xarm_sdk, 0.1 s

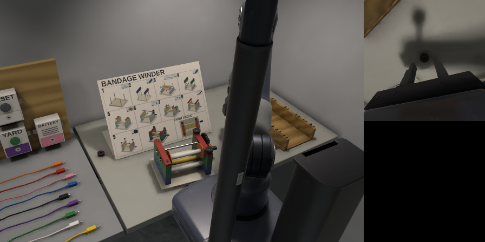R 418 -229 53, 0 0 -100, -96 26 0, 46. Base. Camera -409 462 851, 71 -39 -59, -46 -89 4
arm.set_servo_cartesian([418.1, -229.4, 52.8, -179.8, 0.1, -105.3])
arm.set_gripper_position(355)
base.move(0.0, 0.0, 0.0)

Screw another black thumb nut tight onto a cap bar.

arm.set_servo_cartesian([417.5, -230.4, 35.3, -179.9, 0.2, -105.4])
base.move(-0.1, -0.1, 0.0)
